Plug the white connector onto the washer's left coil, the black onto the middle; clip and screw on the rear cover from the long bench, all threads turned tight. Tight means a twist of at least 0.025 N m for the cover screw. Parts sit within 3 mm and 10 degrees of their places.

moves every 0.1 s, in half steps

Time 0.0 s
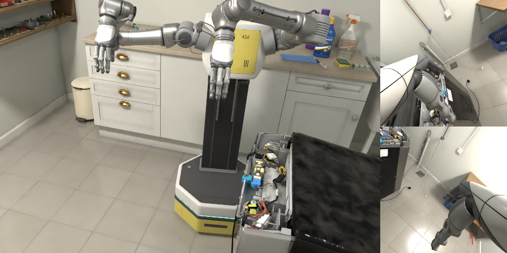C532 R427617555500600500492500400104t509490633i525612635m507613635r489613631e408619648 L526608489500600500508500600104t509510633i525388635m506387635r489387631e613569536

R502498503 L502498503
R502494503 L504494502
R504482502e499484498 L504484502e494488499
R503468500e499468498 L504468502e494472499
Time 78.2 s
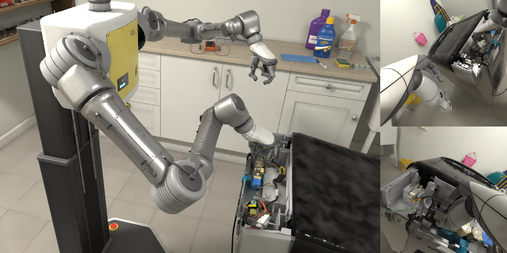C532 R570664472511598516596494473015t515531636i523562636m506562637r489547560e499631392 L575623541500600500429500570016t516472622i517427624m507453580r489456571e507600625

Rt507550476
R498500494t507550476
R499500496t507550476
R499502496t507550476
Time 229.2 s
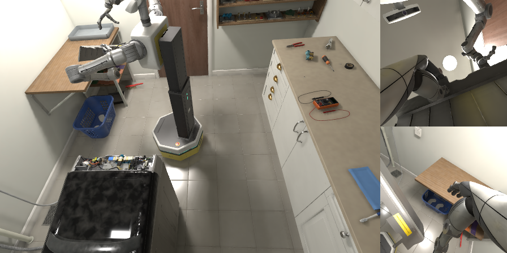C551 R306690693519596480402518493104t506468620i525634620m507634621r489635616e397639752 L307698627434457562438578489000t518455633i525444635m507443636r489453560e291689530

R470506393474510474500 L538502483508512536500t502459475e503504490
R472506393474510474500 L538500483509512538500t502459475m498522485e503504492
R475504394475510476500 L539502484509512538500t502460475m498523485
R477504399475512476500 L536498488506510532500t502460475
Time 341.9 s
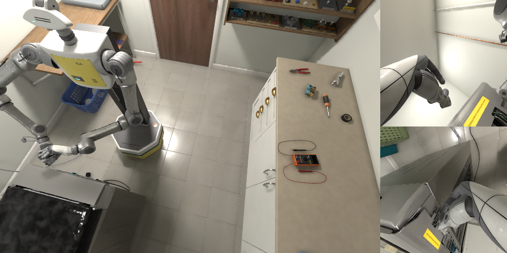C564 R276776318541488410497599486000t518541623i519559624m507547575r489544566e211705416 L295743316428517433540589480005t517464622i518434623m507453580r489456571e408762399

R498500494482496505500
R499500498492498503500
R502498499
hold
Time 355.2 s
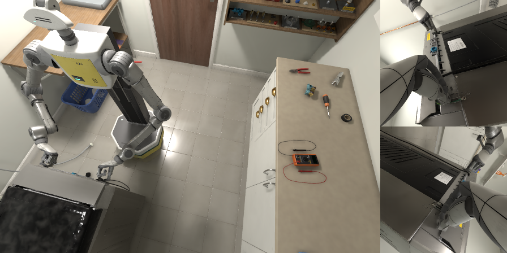C564 R276776315479530407597513482000t518542623i519558624m507549568r489546560e231742445 L370776293480531407598514484000t518458623i519442624m507452568r489454560e458751401

R496498500489500462500t502521489 L497496502489500462500t503477488
R496498500489500462500t502521490 L497496502491500463500t503477488
R497498502491500463500t502521490 L497496502491500463500t503477488e521464451
R497498502491502463500t502520490 L497496502492502462500t503477488
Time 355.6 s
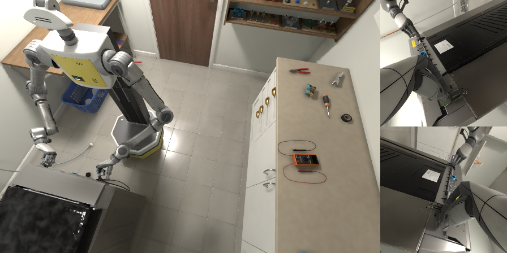C564 R276776315488529405597485483000t518542623i519558624m507549568r489546560e235746448 L370776293489528405598485484000t518458623i519442624m507452568r489454560e463744393

R497498502491502463500t502520489 L497496502492502462500t503477488e514460444
R496500500491500463500t502521489 L497498502492500462500t503477488
R496500500491500463500t502521490 L495498503491500463500t503477488
R497500502491500463500t501521490 L495498503491500463500t503477488
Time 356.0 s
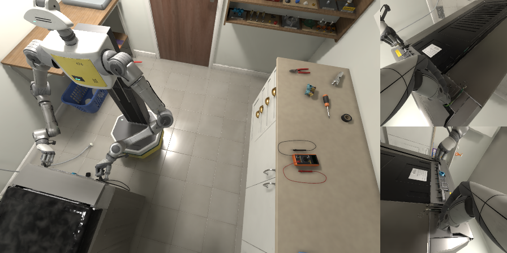C564 R275776315495524403589458484000t518542623i519558624m507549568r489546560e239749449 L370776293496524403590458486000t518458623i519442624m507452568r489454560e465737382

R497500502491500463500t501520490 L497498502492502462500t503477488
R497500502491500463500t501520489 L497498502492502462500t503477488
R498500501492500462500t501520489 L497498502491500460500t503477488
R498500501492500462500t501520489 L495498503491500460500t503477488
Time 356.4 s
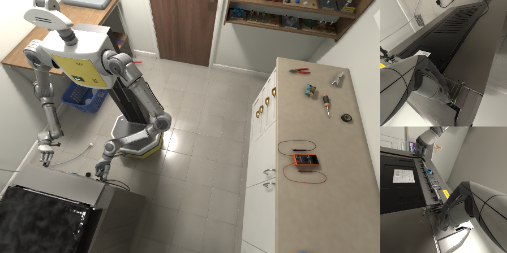C564 R275776315501519402574434488000t518542623i519558624m507549568r489546560e243752448 L370776293502518402574434489000t518458623i519442624m507452568r489454560e462732373

R497500502491500463500t501521490 L495500503492500462500t503477488
R497500502491500463500t501521490 L495500503491500463500t503478488
R498500501491500463500t501521490 L497500502491500463500t503477488
R498500501491500463500t501521489 L497500502492500462500t503477488
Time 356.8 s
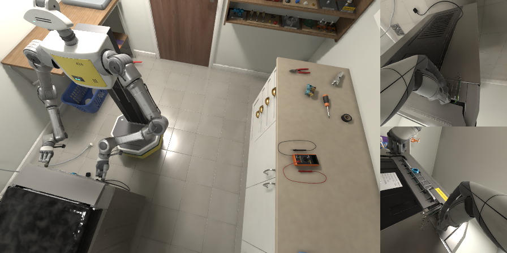C564 R275776315505511401553416493000t518542623i519558624m507549568r489546560e249755445 L370776293506510401554416495000t518458623i519442624m507452568r489454560e457730366

R498500501491502460500t501521489 L497500502492500462500t503478488
R498500501491500460500t501521489e527512475 L497500502492498462500t503478488
R498500501491500463500t501521490 L497500502491498460500t503478488
R498500501491500463500t501521490 L497502502491500460500t503478488
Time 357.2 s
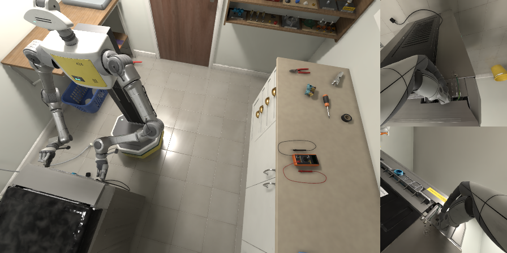C564 R275776315507503400528404499000t518542623i519558624m507549568r489546560e255758441 L370776293508502400528404500000t518458623i519441624m507452568r489454560e450730361

R498500501492500462500t501521490 L498502504491500463500t503478488
R498500501491500463500t501521489 L498502504491500463500t503478488
R498500501491500463500t501521489 L498502504492500462500t503478488
R500500500492500462500t501521489 L499502503492498462500t503478488
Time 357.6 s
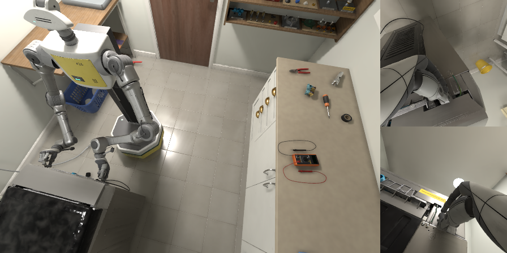C564 R275776315507494400500400506000t518542623i519558624m507549568r489546560e262760437 L370776293506493400501400507000t518458623i519442624m507452568r489454560e443730358

R500500500492500462500t501521490 L499502503492498462500t503478488
R500500500491500463500t501521490 L499502503491500460500t503478488
R500500500491500463500t501521490 L499502503489500462500t503478488
R500500500489500462500t501521489 L499502503491498463500t503478488e461500487
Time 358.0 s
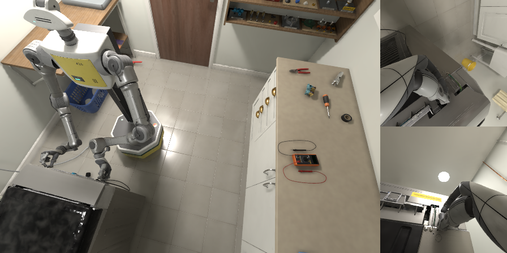C564 R275777315505486401473404512000t518542623i519558624m507549568r489546560e270762433 L370777293504485401473405514000t518458623i519442624m507452568r489454560e436731356

R500500500491500460500t501521489 L499502503492498462500t503478488
R500498500492500462500t501521489 L499502503492500462500t503478488
R500498500492500465500t501521490 L501500502492500465500t503477488
R500498500495500477500t501521489 L499500503495500477500t503478488
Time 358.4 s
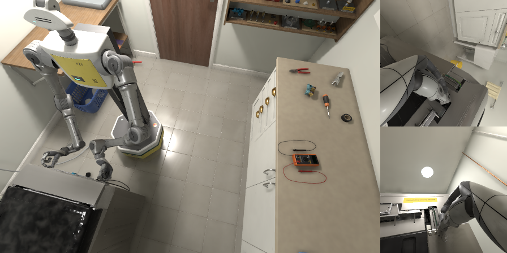C564 R275777315500479402448416518000t518541623i519558624m507549568r489546560e277764430 L370777293499478402449416519000t518458623i519441624m507452568r489454560e429731354

Rt501521489 Lt503478488
Rt501521489 Lt503478488
Rt501521489 Lt503477488
R498498501500500500500t500516493i503485491 L499500503500498500500t502483491i503515491
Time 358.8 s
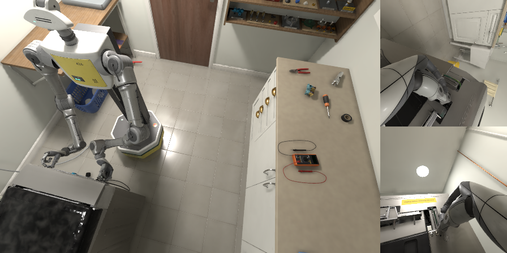C564 R275777315499479402445418518000t518541623i519558624m507549568r489546560e278764430 L370777293498478403446418520000t518458623i519442624m507452568r489454560e428731354

R499498503498500494500t500506498i501495497 L499500503498498494500t501494498i501505498
R499498503496500491500t500499500i500501500e503498491 L500500504498500489500t500501500i500499500
R500498504496500491500 L502500506498500489500
R502498506499500491500t500499500 L501500509496500491500t500502500i500499500
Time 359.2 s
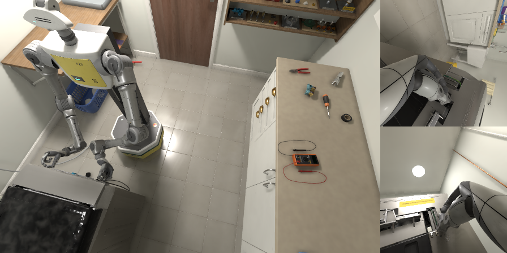C564 R275777315497477403440422520000t518540623i520558624m507549568r489546560e279764430 L369777293497476403441422521000t518458623i519441624m507452568r489454560e427732354

R504498509t500499500i500502501 L502498511t500502500i500498500m500500501r500500501
R503496512500500504500t499497500i499505500m500499504r500499504 L503496512500500504500t499505500i499495500m500501506r500502505
R501496509508500538500t499495500i499507500m500499506r500499506 L501496509511500538500t499506499i499494500r500503507
R499494506519500574500m500500506r500499506 L499494506519500574500t499504499m499500507r500503507
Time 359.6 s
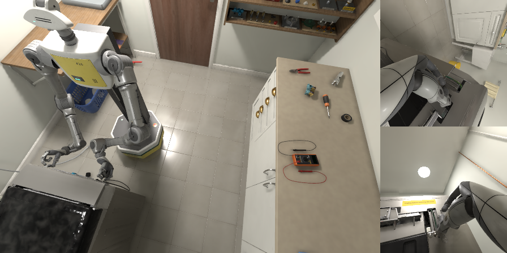C564 R275777317501481402454413517003t517537623i519564624m507548572r489545565e277764432 L370777295501480402455413518003t517464623i519436624m507453573r489456566e429732355

R498492504524500592500m500500503r500499506 L498492504523500590500m499500503r500501506
R498490504523500595500m499500502r500499505e406476535 L497490502523500595500m500500502
R499492503523498595500m499500502r500499504 L498490501523502595500m500500502
R501492502522498597500m500500502 L501490502521502596500
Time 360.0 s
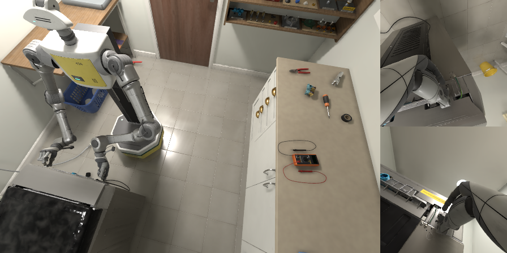C564 R275776317507501400519402500006t517535623i519566624m507548575r489544571e259760440 L369776295508500400521402502005t517464622i519434624m507453577r489457571e446731360

R504492502522498597500m500500502 L504492502521502596500m500500502r500500501
R504492502524498596500m500500502 L504492502523502595500m500500502
R504492502524500596500m500500502 L506492501523502595500m500500502
R504492502524500596500m500500502 L506492501521502596500m500500502
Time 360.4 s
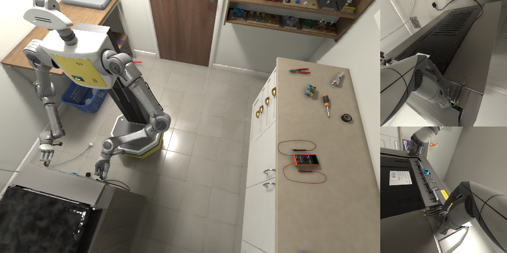C564 R275776317499520402578439486006t517535623i519566624m507547577r489544571e244753449 L370776295502521402579439489004t517464622i519434624m507453579r489457571e462732373

R507494503524498596500m500500502 L504494500521502596500
R506494501524498596500m500500502 L507496500521502596500
R504496500523500595500m500500502 L510498501520502594500
R507498500525500594500 L512500500520502594500
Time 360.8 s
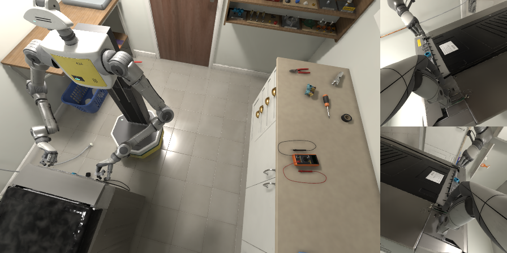C564 R276776317481529406598506481006t517535623i519566624m507547580r489544571e234745449 L370775295483531407598505483004t517464622i519434624m507453580r489457571e463746396

R507498500525500594500e452452429 L512502500521500596500
R504500500525500594500 L510502501521498596500
R504502500525500594500 L507504500521498596500
R504502500525502594500 L507504500521498596500
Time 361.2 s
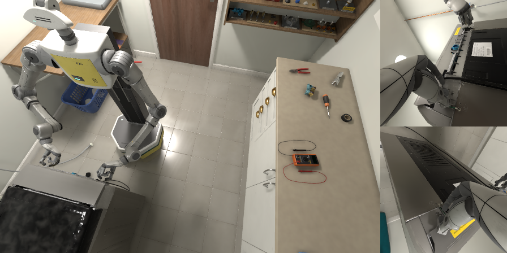C564 R276776316462523411571569488006t517535623i519566624m507547580r489544571e227736432 L371775295462527412572569490004t517464622i519434624m507453580r489457571e448758410

R506504501525502594500e528492389 L507504500521498596500
R506506501525502594500 L504506500521498596500
R504506502525504594500 L503506501523498595500
R503504501525504594500 L500506500523498595500e416512492
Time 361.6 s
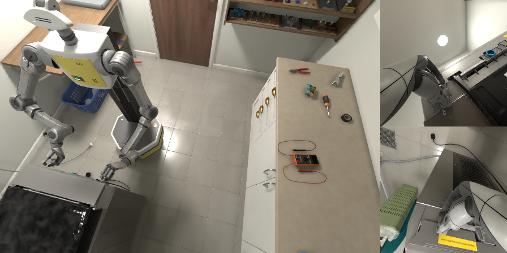C564 R276776317450506414510600501006t517535623i519566624m507547580r489544571e234736411 L371776295449509415511599504004t517464622i519434624m507453580r489457571e432764412

R503506501525504594500 L498508501523498595500
R503506501523502587500 L498508501521498589500
R503504501515502557500 L497504502515498557500
R503502501 L497500502
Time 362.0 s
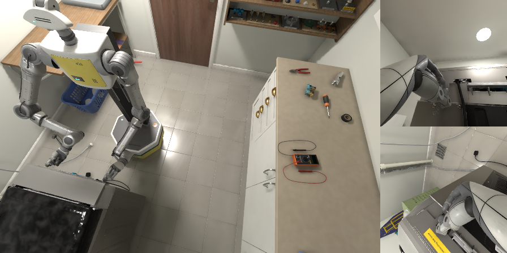C564 R276776316450491414460591514006t517535623i519566624m507547580r489544571e246737398 L371776294449493414461591516004t517464622i519434624m507453580r489457571e417765411

R502502499 L496500498
R500500493 L497498492500500500500
R499500491 L497498492
L498498494
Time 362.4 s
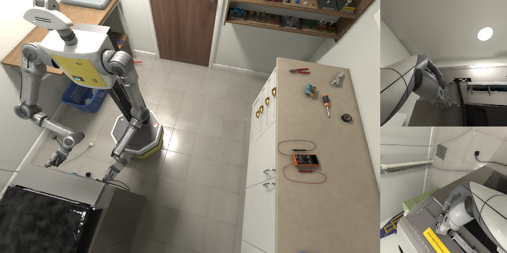C564 R276777315450491414460591514006t517535623i519566624m507547580r489544571e247737397 L371776293449493414461590516004t517464622i519434624m507453580r489457571e416765410

R500500500
hold
hold
hold
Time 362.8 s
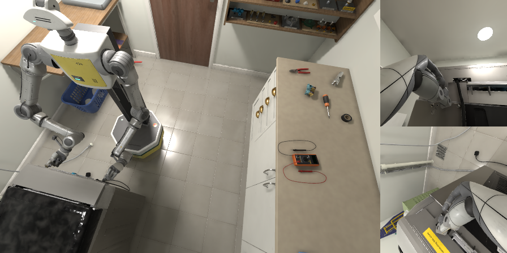C564 R276777315450491414460591514006t517535623i519566624m507547580r489544571e247737397 L371776293449493414461591516004t517464622i519434624m507453580r489457571e416765409

R501498502501500502500 L500500500
L501502497
L500500500498500501500
L501498502
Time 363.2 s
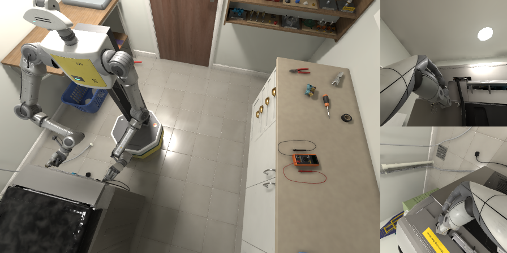C564 R276777315450491414460590515006t517535623i519566624m507547580r489544571e247737397 L371777292449493414460590516004t517464622i519434624m507453580r489457571e415765409

hold
R501498502 L501498502
Rt501505500i500496500 Lt500496500i500504500
Rt501506500i500495500 Lt501495500i501506500
Rt501506500i501494500 Lt501495500
Rt501506500i501494500 Lt501495500i501506499
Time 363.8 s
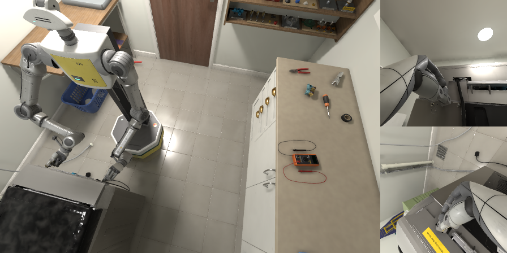C564 R276777315450491414460590515000t518540623i519562624m507547580r489544571e247737397 L371777292449492414460590516000t518460622i519439624m507453580r489457571e415765408

Rt501506500i501494500 Lt501495500i500506499
Rt500502499i500499499 Lt501495500
R500498500497500492500t501507496i501494496m500500499r500500499 L500498500499498491500t501493497i501507496m500500499r500500499
R499496498495500477500t502515492i503487491m500500496r500500497 L500496500495498477500t502485492i503513491m500500497r500500497
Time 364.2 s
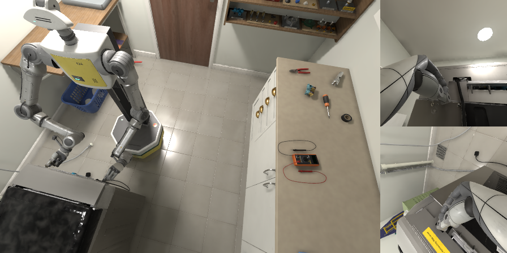C564 R276777315450492414462591514000t518542623i519559624m507547580r489544571e247737397 L371777292449493414462591515000t518458623i519442624m507453580r489457571e416765409

R500496500492500465500t503522489i504481487 L500496500493500467500t502478488i504519486m500500496
R500496500489500462500t502520491i501482489m500500497r500500497 L500496500491500463500t502478489i504519487r500500497
R499496503489500462500t503521490i499481487m500500497r500500497 L501496502489500462500t502478489i504520488m500500497r500500497
R501496502491500460500t503522489m500500497r500500497 L500494500489500462500t503478489m500500497r500500497
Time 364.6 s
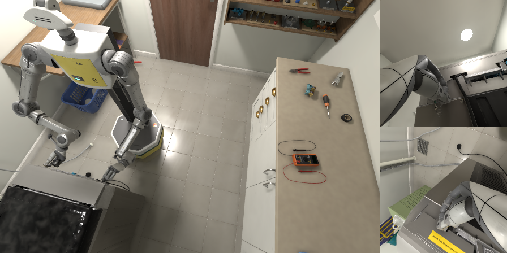C564 R276777315448500414487599508000t518542623i521559624m507547575r489544567e242736402 L371777292449502414487599509000t518458623i520442624m507453575r489457567e422764409

R501496502489500462500t503521489m500500497r500501497 L498494501489502462500t503478489m500500497r500500497
R503496501491500463500t503522489m500500497r500501497 L498494501489500462500t503478489m500500497r500499497
R501496502491498463500t503522489m500500497r500501497 L498496501489500462500t503477489m500500497r500499497
R501494502489498462500t503522489m500500497r500501497 L498496501491500463500t503477489m500500497r500499497
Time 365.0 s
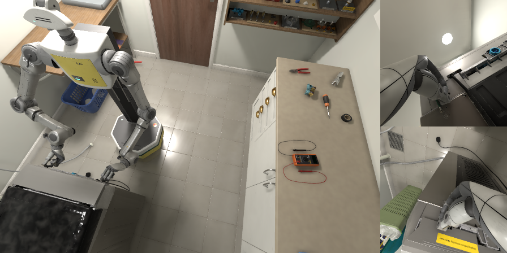C564 R276776315450509414515599502000t518542623i519559624m507547571r489545563e236736409 L371776292451510414516599503000t518458623i520442624m507453572r489456563e429764409

R501494502489500462500t503522489m500500497 L498496501492500462500t503477488m500500497
R501494502489500462500t503522489m500501497r500501498 L498496501491500463500t503477488m500499498r500499498
R501494502489500462500t503521489r500501499 L498496501489500462500t503477488m500499498
R501494502491500463500t503521489 L498496501489502462500t503477488m500499499r500498499
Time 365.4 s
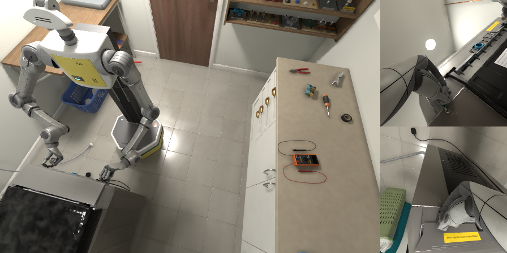C564 R276776315453517413542590495000t518542623i519559624m507548568r489546560e231735417 L371776292455518413542591497000t518458623i520442624m507452569r489455561e436762410

R500494500491500463500t503521489 L498496501491502463500t503477488m500499499
R500494500489500462500t503521489 L498496501491500463500t503477488
R500494500488500463500t503521489 L497496502491500463500t503477488
R500494500489500464500t503521489 L497496502489500462500t503477488
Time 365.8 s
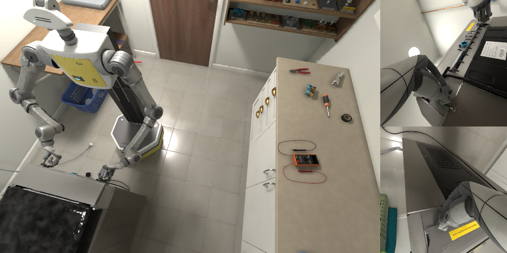C564 R276776315459524412566575489000t518542623i519559624m507548568r489547560e228735425 L370776292461524411566575491000t518458623i520442624m507451568r489453560e442760410

R498494501491500463500t503521489 L497496502491500463500t503477488
R498494501489500462500t503521489 L497496502491500463500t503477488
R498494501489500462500t503521489 L497496502491502463500t503477488
R498494501491500463500t502521489 L497498502491502463500t503477488
